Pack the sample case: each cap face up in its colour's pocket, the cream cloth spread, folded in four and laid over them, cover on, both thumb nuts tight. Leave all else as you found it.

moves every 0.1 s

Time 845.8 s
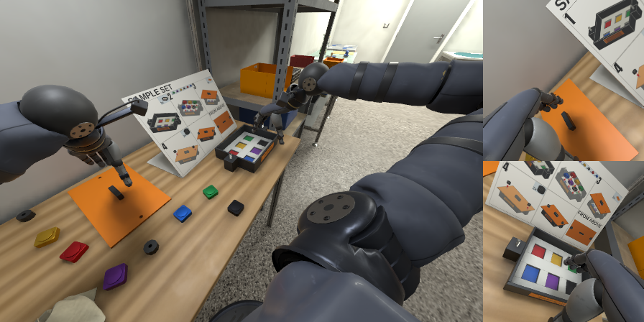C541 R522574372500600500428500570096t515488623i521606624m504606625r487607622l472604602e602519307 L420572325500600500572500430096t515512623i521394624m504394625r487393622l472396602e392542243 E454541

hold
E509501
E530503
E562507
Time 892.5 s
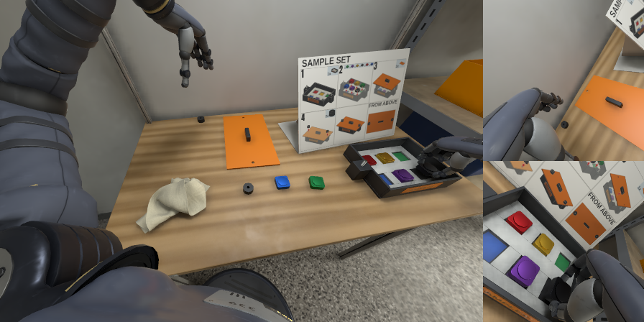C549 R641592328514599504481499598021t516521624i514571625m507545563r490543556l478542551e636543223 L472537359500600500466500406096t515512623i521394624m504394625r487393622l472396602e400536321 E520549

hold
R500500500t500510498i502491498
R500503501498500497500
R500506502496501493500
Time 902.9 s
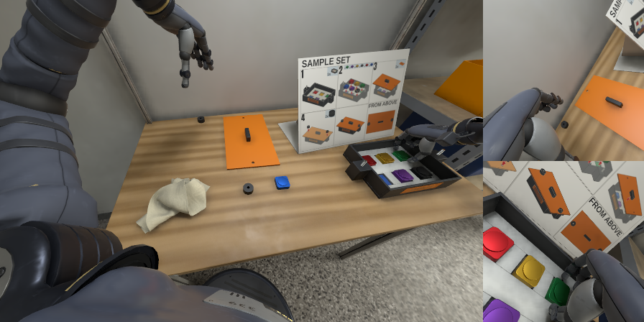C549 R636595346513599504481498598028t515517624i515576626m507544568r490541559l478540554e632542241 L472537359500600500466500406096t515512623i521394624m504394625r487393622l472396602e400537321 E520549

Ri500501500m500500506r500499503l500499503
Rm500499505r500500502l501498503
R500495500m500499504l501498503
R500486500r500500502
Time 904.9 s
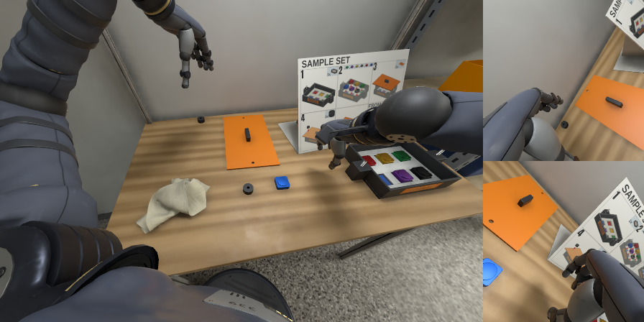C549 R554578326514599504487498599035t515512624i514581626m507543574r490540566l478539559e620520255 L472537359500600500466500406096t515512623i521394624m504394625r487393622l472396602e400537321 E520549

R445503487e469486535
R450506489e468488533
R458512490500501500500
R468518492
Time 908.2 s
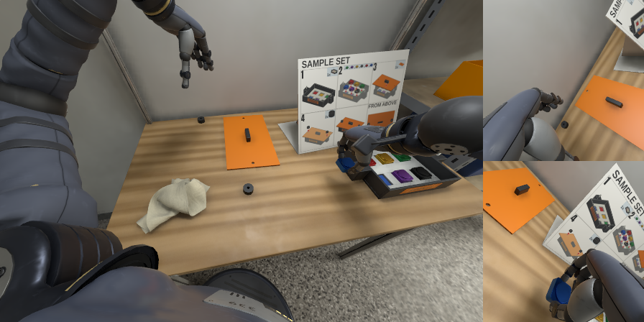C549 R571578320513599503485498599021t515521624i514571625m507544564r490541557l479541552e628524242 L472538359500600500466500406096t515512623i521394624m504394625r487393622l472396602e400537321 E520549

R562501501e518520457
R560503501500498500500e513519462
R556505501500498500500r500502499l500501499e509517469
R547509501
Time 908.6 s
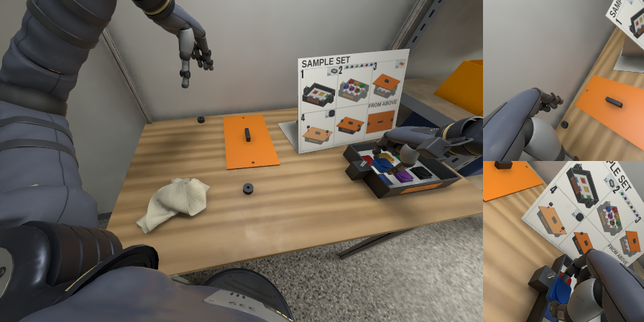C549 R594579321513599504483498598021t515521624i514571625m507545563r490542556l478541551e634532226 L472537359500600500466500406096t515512623i521394624m504394625r487393622l472396602e400537321 E520549

R537513501500499499500
R525518501
R516523500
R508524500
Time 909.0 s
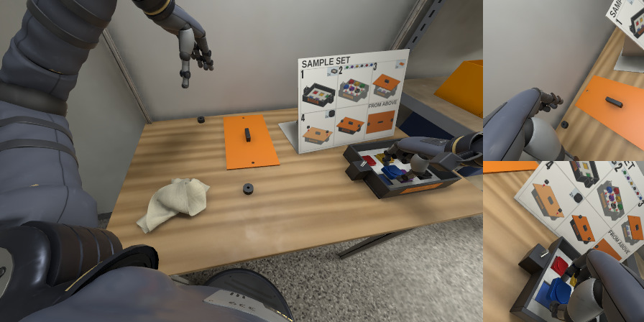C549 R606588321513599504482499598021t515521624i514571625m507545563r490543556l478542551e635538221 L472538359500600500466500406096t515512623i521394624m504394625r487393622l472396602e400537321 E520549

R502520500
R500511500
hold
hold
hold
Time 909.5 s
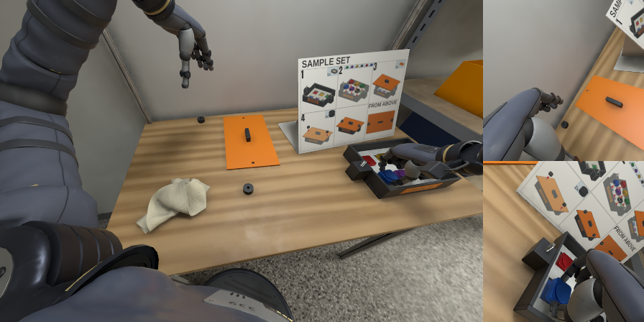C549 R607592321513599504482498598021t515521624i514571625m507545563r490543556l478542551e636539221 L472538359500600500466500406096t515512623i521394624m504394625r487393622l472396602e400537321 E520549

hold
R500503502497500503500
R500506505494499505500t500514497
R500507504492499506500
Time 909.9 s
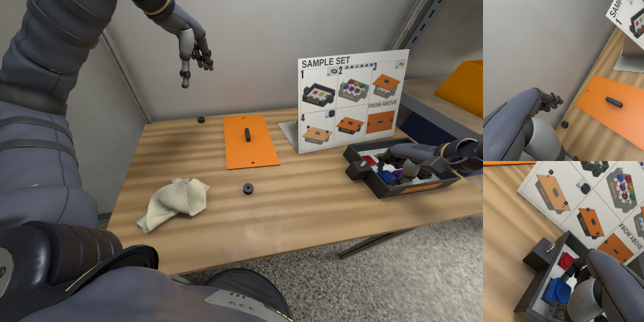C549 R606594322509600498481503598021t515521624i514571625m507545563r490543556l478542551e635539224 L472538359500600500466500406096t515512623i521394624m504394625r487393622l472396602e400537321 E520549

R500506502493500505500
R500505500496500503500
R500504500
R501502501
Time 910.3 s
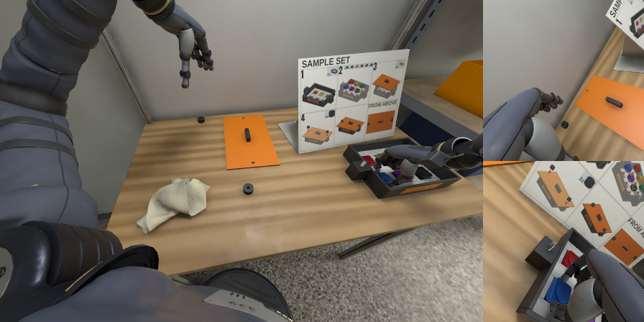C549 R606596322505600493481508598021t515521624i514571625m507545563r490543556l478542551e635539226 L472538359500600500466500406096t515512623i521394624m504394625r487393622l472396602e400537321 E520549

R502500503e499496503
R503500503501500499500
R502500503502500498500
R500501500505500496500
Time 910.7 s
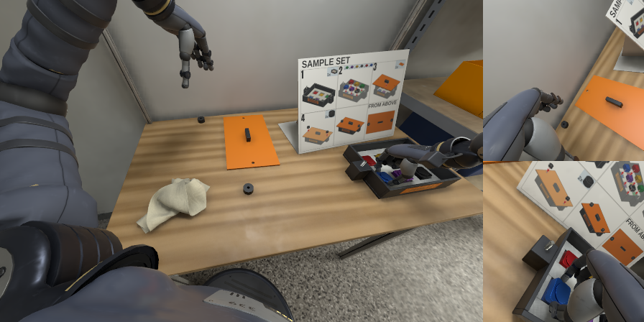C549 R607596323506600494481507598022t516520624i515570625m507545563r490543556l478542551e635538227 L472538359500600500466500406096t515512623i521394624m504394625r487393622l472396602e400537321 E520549

R498502498508500494500t499511498i502491498
R498501498508500495500t500504500i501497500
R499500498505500497500t500499500i500501500
R500498500t500498500i499502500
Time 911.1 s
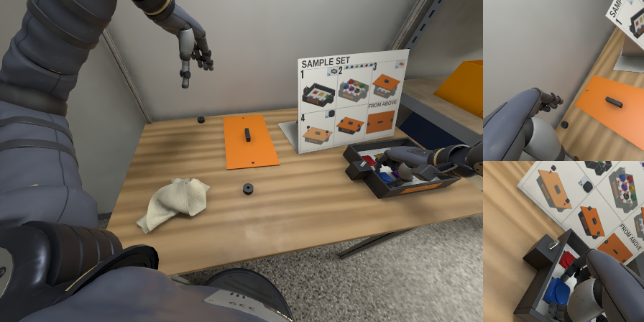C549 R607597323513599504481498598024t516518624i515571625m507545563r490543556l478542551e635540223 L472538359500600500466500406096t515512623i521394624m504394625r487393622l472396602e400537321 E520549

R501497501t500497500i500503500
Ri500503500
Rt500499500i500504500m500499503r500499502l500499501
Ri500503500m500499506r500496504l501498505
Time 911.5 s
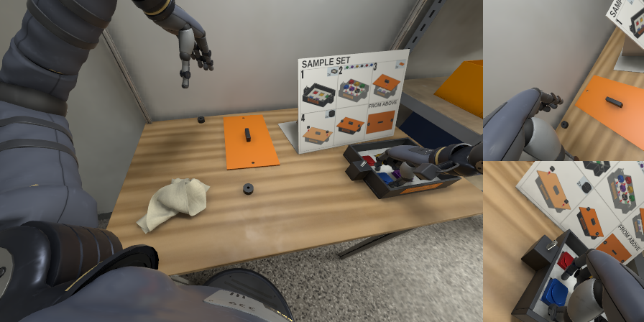C549 R607596323513599504481498598028t516516624i515575625m507544564r490542557l478541551e635540223 L472538359500600500466500406096t515512623i521394624m504394625r487393622l472396602e400537321 E520549

Rt499500500m500500507r500499505l500499504
R500499500i500501500m500500506r500499503l501498504
R500491500m499500505r500501505l500499504
R500482500m499500504l501499504
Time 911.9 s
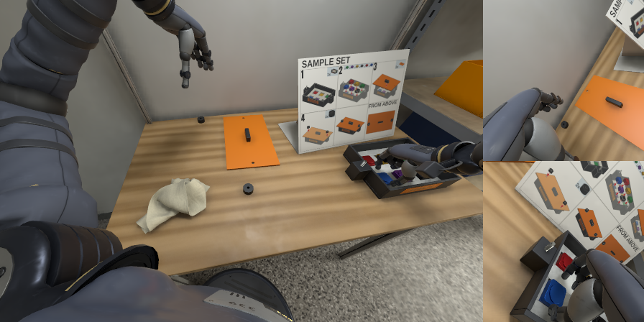C549 R607593323513599504481498598028t515516624i515576625m506544572r490541563l478539557e635539223 L472538359500600500466500406096t515512623i521394624m504394625r487393622l472396602e400537321 E520549

R500471500
R500462500r500500502
R499459500l500500501e498486499
R499461500r500499501e497485501
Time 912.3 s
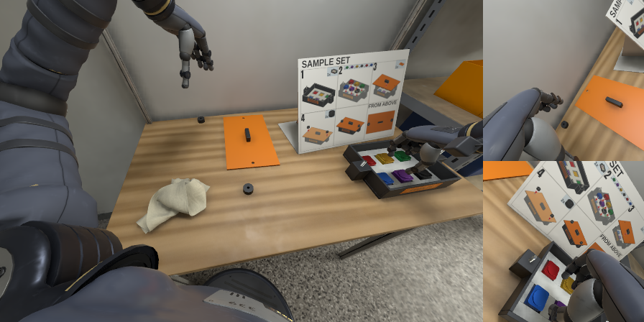C549 R607578323513599504481498598029t515516624i515577625m506544574r490541565l479539559e635535223 L472538359500600500466500406096t515512623i521394624m504394625r487393622l472396602e400537321 E520549

R500470500r500499501
R500480500
R500490500
hold
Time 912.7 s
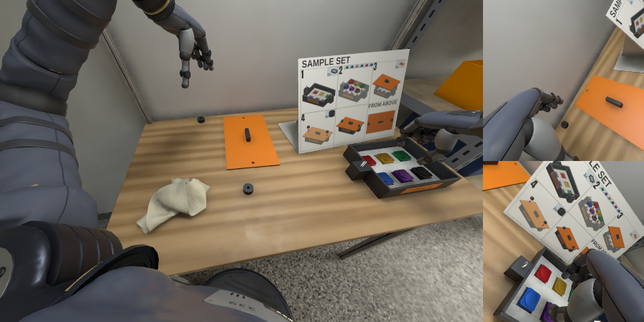C549 R607570323513599504481498598029t515516624i515577625m506544574r490540566l479539560e634532223 L472538359500600500466500406096t515512623i521394624m504394625r487393622l472396602e400537321 E520549

hold
hold
R500499500 L500498500
R500494500e500494500 L500494500e500494500
R500487500e500486499 L500487500e499487500
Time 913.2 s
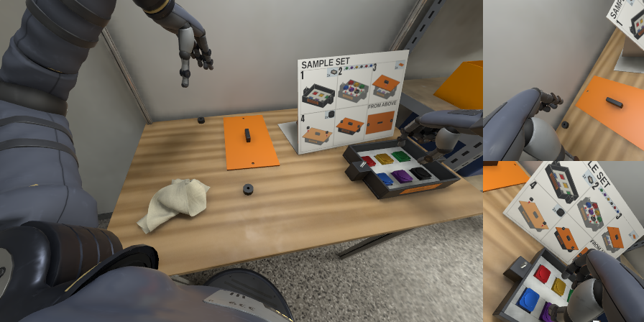C549 R607570323513599504481498598029t515516624i515577625m506544574r490540566l479539560e634533223 L472537359500600500466500406096t515512623i521394624m504394625r487393622l472396602e400537321 E520549

R500481500e500480500 L500481499e499481500
R500477499e500478500 L500476499e500477500
R500472500e500477500 L500472500e502475501
R500474500e500477500 L500474500e502476501
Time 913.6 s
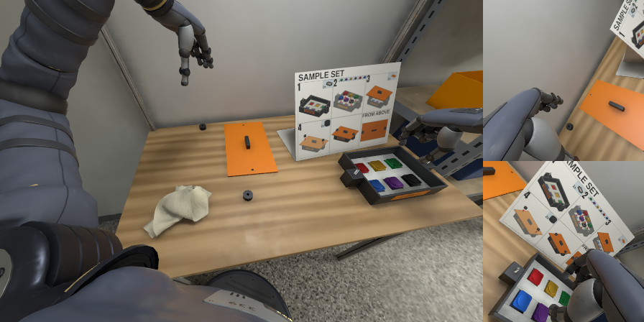C549 R607569323513599504481498598029t515516624i515577625m506544574r490540566l479539560e634533223 L472536359500600500466500406096t515512623i521394624m504394625r487393622l472396602e401537321 E520549

R500477500e500477500 L500476500e500477500
R500479500e500478499 L500479500e499478499
R500479500e500479500 L500479500e500480500
R500479500e500480500 L499480500e500480500
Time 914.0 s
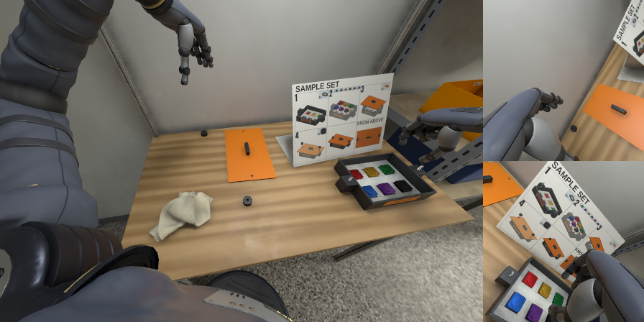C549 R607569323513599504481498598029t515516624i515577625m506544574r490540566l479539560e634533223 L472536359500600500466500406096t515512623i521394624m504394625r487393622l472396602e401537321 E520549

R500480500e500480500 L500480500e500480500
R500481500e500481500 L500481500e500481500
R500481500e500481500 L500481500e500481500
R500481500e500481500 L500481500e499481500
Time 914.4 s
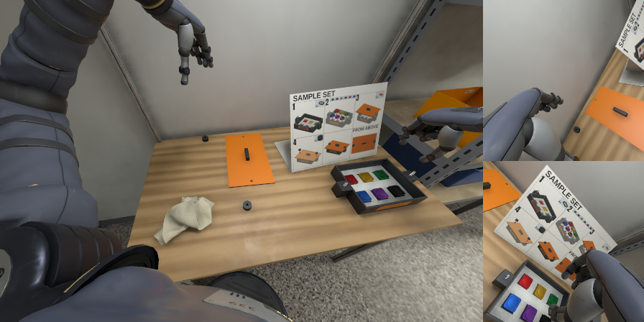C549 R607568323513599504481498598029t515516624i515577625m506544574r490540566l479539560e634533223 L472536359500600500466500406096t515512623i521394624m504394625r487393622l472396602e401537321 E520549

R500481500e500480499 L500480500e499480500
R500483499e500480499 L500483500e499481499
R500488499e501483499 L500488499e497485499
R500494500 L500494499
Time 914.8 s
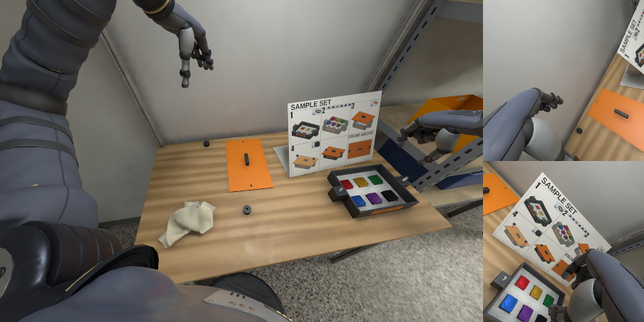C549 R607570323513599504481498598029t515516624i515577625m506544574r490540566l479539560e634532223 L472537359500600500466500406096t515512623i521394624m504394625r487393622l472396602e400537321 E520549

hold
hold
hold
hold
hold
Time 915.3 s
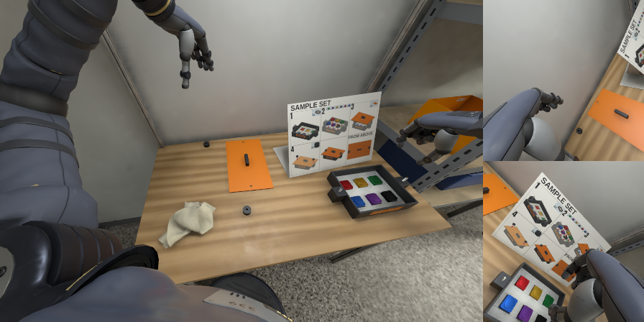C549 R607571323513599504481498598029t515516624i515577625m506544574r490540566l479539560e634532223 L472538359500600500466500406096t515512623i521394624m504394625r487393622l472396602e400537321 E520549

B498500505
L500500500 B493500515
B487500529
R497498499 L497499498 B482499541
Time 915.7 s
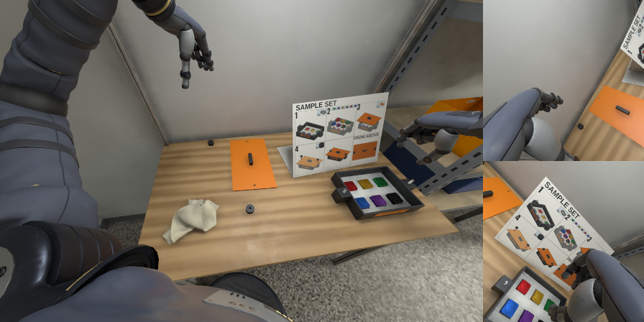C549 R607571323513599504481499598029t515516624i515577625m506544574r490540566l479539560e633532223 L472538359500600500466500406096t515512623i521394624m504394625r487393622l472396602e398537318 E520549

B477499551
L496499498 B472499558
R499499499 B469498565
B467498573
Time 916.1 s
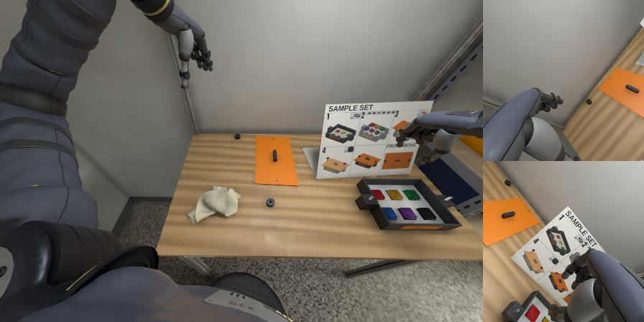C549 R607571323513599504481499598029t515516624i515577625m506544574r490540566l479539560e634532223 L471538359500600500466500406096t515512623i521394624m504394625r487393622l472396602e400537320 E520549

R499499499 L499499499 B465497577
B464497578
R499500500 B464497578
B464497575
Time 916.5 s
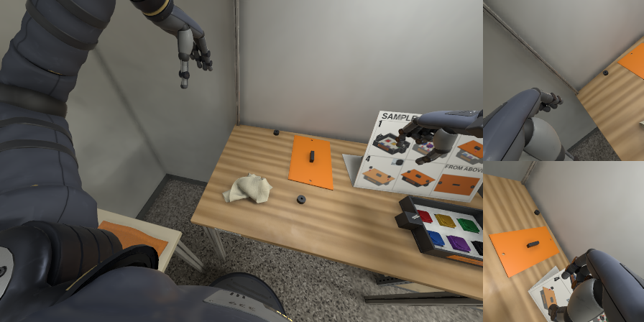C549 R607571323513599504481499598029t515516624i515577625m506544574r490540566l479539560e634532223 L471538359500600500466500406096t515512623i521394624m504394625r487393622l472396602e400537320 E520549

B465498572
B468498567
B472498560
R501500500 B476498553
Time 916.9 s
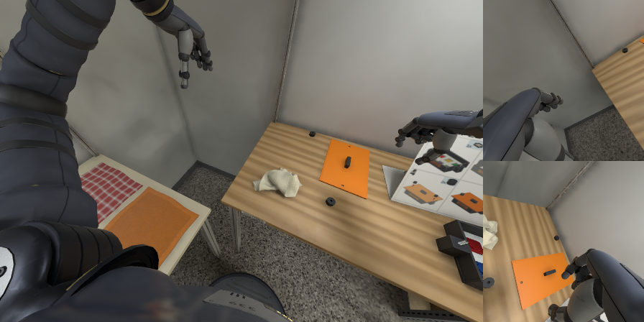C549 R607571324513599504481498598029t515516624i515577625m506544574r490540566l479539560e634532226 L471538359500600500466500406096t515512623i521394624m504394625r487393622l472396602e397537318 E520549

L502501501 B481499541
R502500500 L503500501 B486499530
R503501500 B491499519
R503501500
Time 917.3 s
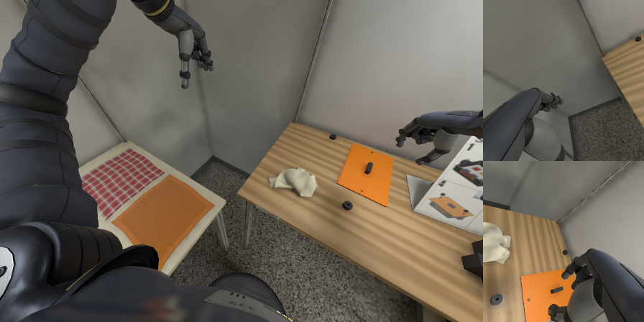C549 R607570323513599504481498598029t515516624i515577625m506544574r490540566l479539560e634532224 L472538359500600500466500406096t515512623i521394624m504394625r487393622l472396602e400537320 E520549

R502501500 L502500501
hold
hold
hold
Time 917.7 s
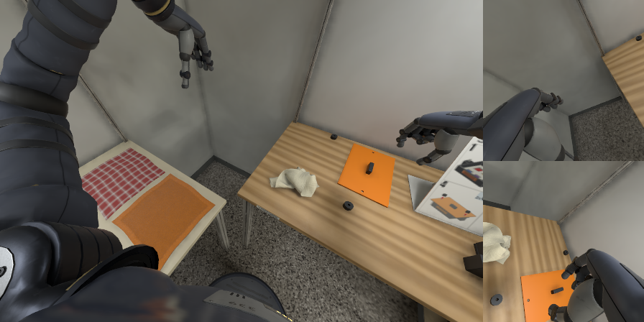C549 R607571323513599504481499598029t515516624i515577625m506544574r490540566l479539560e634532223 L472538359500600500466500406096t515512623i521394624m504394625r487393622l472396602e400537321 E520549

hold
B500500500
Li501500500r500508501l500501501
Li502500500m501500500r500538496l502520507
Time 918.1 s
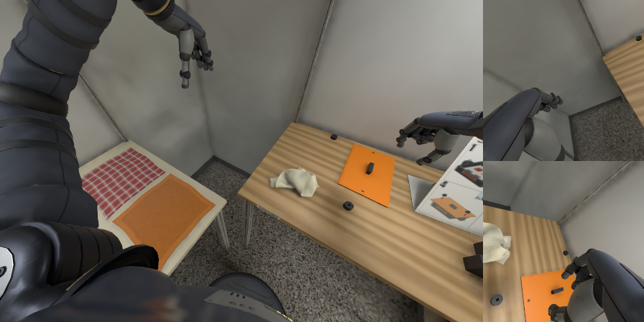C549 R607571323513599504481498598029t515516624i515577625m506544574r490540566l479539560e634532223 L472538359500600500466500406096t515512623i521394624m504394625r488395622l472396602e400537321 E520549

Li502500500m502500500r502563471l505552498
Lr502554450l507562471
Lr502526451l505541452
Lr501505473l502514464
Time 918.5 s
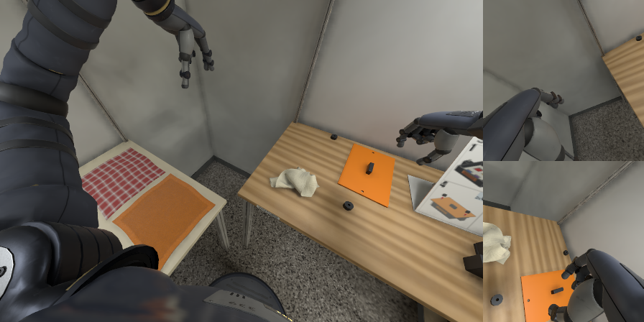C549 R607571323513599504481498598029t515516624i515577625m506544574r490540566l479539560e634532223 L472538359500600500466500406096t515512623i523394624m506394625r490460576l479461578e400537321 E520549

Ll500499485
Lr501500498l501500497
Rt500499500i501502500m500500501 Lr500500498l501500498
Rt500494501i501509501m500501509
Rt500483501i504517501m499514535 Lr500500499l500500498
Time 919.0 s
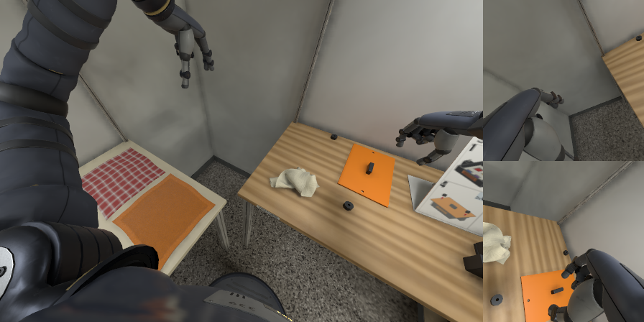C549 R607571323513599504481498598032t515515625i515580626m506544576r490540566l479539560e634532223 L472538359500600500466500406096t515512623i523394624m506394625r490460566l479461562e400537321 E520549

Rt500477499i506521500m499536547 Ll500500498
Rt500478498i506517499m501557539
Ri505510498m501544517
Ri503506499m501526502
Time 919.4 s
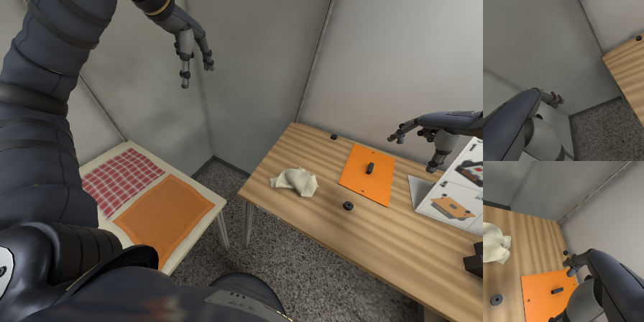C549 R607571323513599504481498598094t515489623i522603625m506594626r490540566l479539560e634532223 L472538359500600500466500406096t515512623i523394624m506394625r490460566l479461560e400537321 E520549

Rm501512499
hold
hold
Rm500501500
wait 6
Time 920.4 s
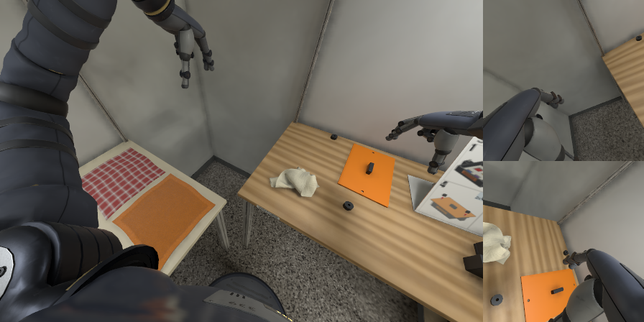C549 R607571323513599504481498598096t515488623i524606624m507606625r490540566l479539560e634532223 L472538359500600500466500406096t515512623i523394624m506394625r490460566l479461560e400537321 E520549

R494505504498503501500t500511501i500490501m500494500 L505506498500505499500t500495501i501509501m500506500
R487512509495506502500t500517501i500484501m500488500 L511514495501510498500t500488501i501515501m500512500
R479520517492509503500t500515501i500486501m500488500 L518523493501517496500i500514500m500512500
R473526522490512503500t500513500i500488500m500488500 L523531492501522494500t500487500i500511500m500512500
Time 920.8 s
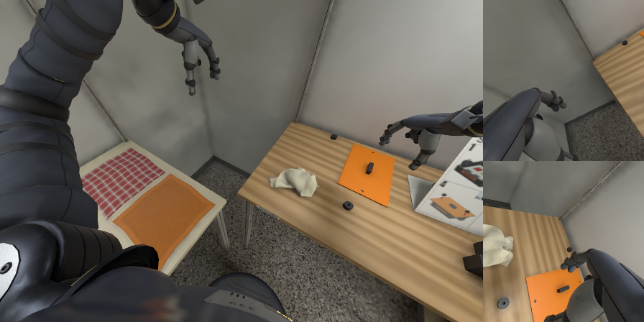C549 R602575327510599496489505599076t515503624i524591625m506596625r490540566l479539560e632530231 L476543357503600501453502412081t515502624i524409625m506404625r490460566l479461560e398541321 E520549

R467531525489514504500t500514500i500488500m500488500 L528537490501527493500t500487500i500512500m500512500
R465534527488516505500t500513500i500489500m500488500e479494555 L531540489502530492500t500486500i500513500m500512500
R465535527487517505500t500512500i500488500m500488500e474496556 L533541488502531492500t500487500i500512500m500512500
R465535527487517505500t500508500i500495500m500488500e471502554 L533541487501531492500t500489500i500505500m500512500
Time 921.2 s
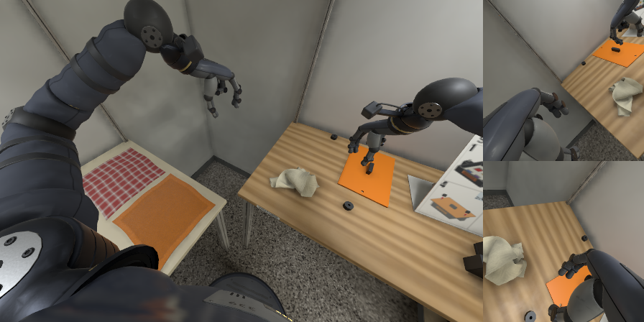C549 R587589337500597477511523597046t515517624i524577626m506581625r490540566l479539560e624528254 L490560352513599500421510439051t515487624i524423625m506419625r490460566l479461560e396551319 E520549

R465535526487517505500t500502500i500495500m500493500e468510553 L534541487501531492500t500492500i500504500m500505500
R466535526487517505500t500502500i500497500m500495500e465514550 L534542488502531492500t500498500m500505500
R470533524486517506500m500499500e464518545 L534542489502531492500t500502500i500501500m501500500
R474530521487517506500t501507499i500496499m500497499r500500498l500500498 L533542489502530492500t500496499i500503499m500504499r500499499l500499499
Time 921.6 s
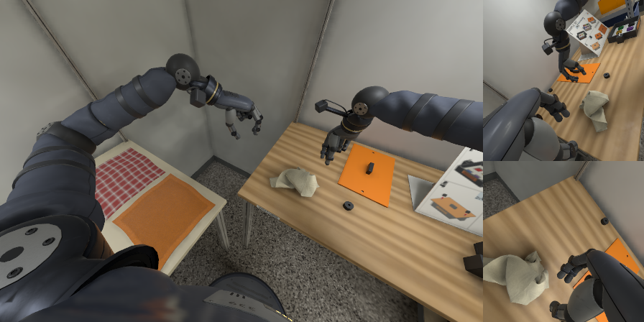C549 R572604347484590459532544584036t515521624i524572625m506573625r490540566l479539560e609534275 L505577347522597494404521481039t515481624i524427625m506426625r490460566l479461560e400562321 E520549

R478526517491512504500t500501500i500499500m500499500r499500500l501500500 L534542488502530492500t500498500i500501500m500501500r500499500
R482523513496506502500t500505499i500497499m500496499r500500499l500500499 L534541488502531492500t500495500i500502500m500503500
R488519508t500497500i500501500m500500501r500500501l500500501 L533540488502531493500t500500501i500499501m500500501r500500501
R494515504 L531539489502531493500t500501500e542527509
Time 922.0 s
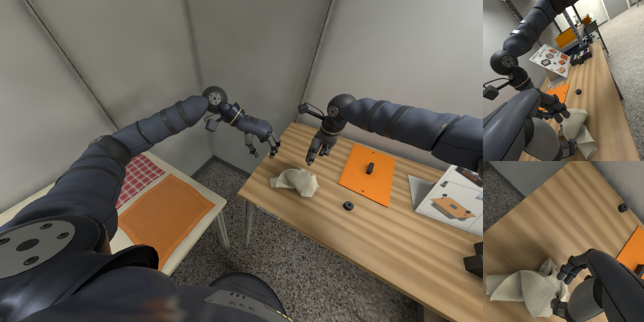C549 R564614353476585453539553576029t515525624i524569625m506570625r490540565l479539559e600541284 L519595341528595484408531525034t515477624i524428625m506429625r490459566l479461559e415576326 E520549

R498508501 L527536490502530493500i500499500m500499500e544522508
R500503500 L523533492502528493500e543519505
L519530494502521495500e536515502
L515528495502513497500e526512500
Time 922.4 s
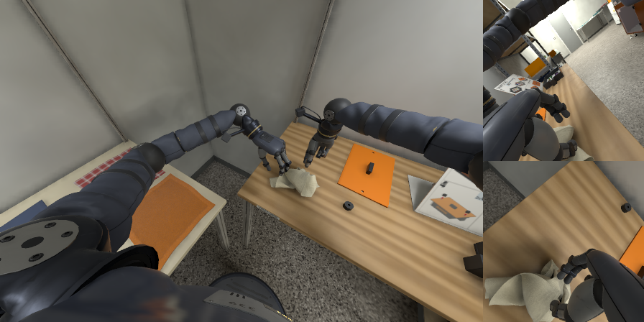C549 R563617353476585454539552576034t515522624i524571625m506572626r490540566l479539560e599543285 L529610338529592474428539558036t515479624i524428625m506428625r490460566l479461559e433585328 E520549

L511530495501506498500e516512497
L509532496
L505528498
L502522499
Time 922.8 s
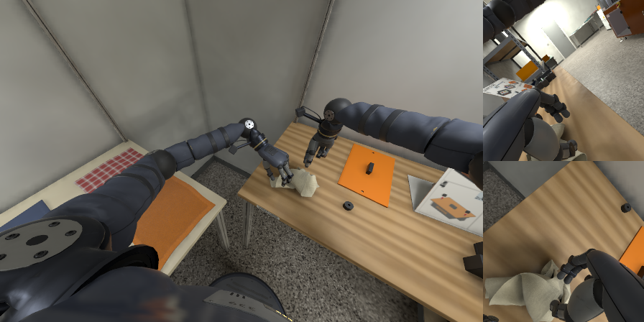C549 R563617353476585454539552576034t515522624i524571625m506572626r490540566l479539560e599543285 L533622336529592473432539562037t515479624i524428625m506428625r490460566l479461559e438590327 E520549

L500512500
hold
hold
hold
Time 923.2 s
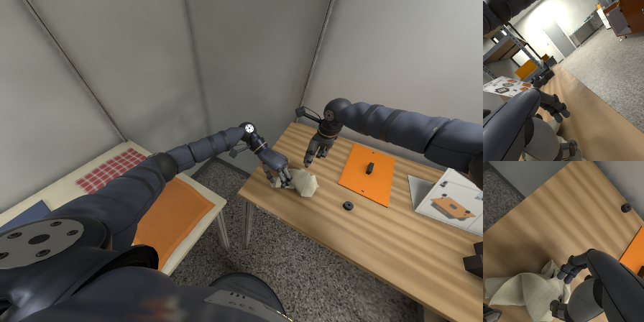C549 R563617353476585454539552576034t515522624i524571625m506572626r490540566l479539560e599543285 L533626336529592474432539562037t515479624i524428625m506428625r490460566l479461559e439592326 E520549

R498507497 L500508500
R497514494500501500500 L500516500
R497517492 L500519501
R497516492 L501515503
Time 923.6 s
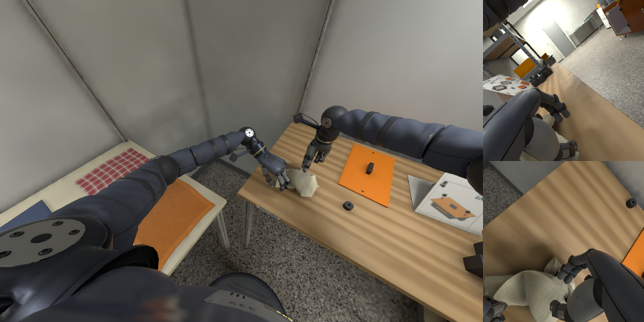C549 R562621351475585454540552576034t515522624i524571625m506572626r490540566l479539560e600545285 L533631336529592474432539562037t515479624i524428625m506428625r490460566l479461559e440594325 E520549

R496515492 L503511504
R496513493e500501500 L504508504
R498507496e499499501 L502504503
hold
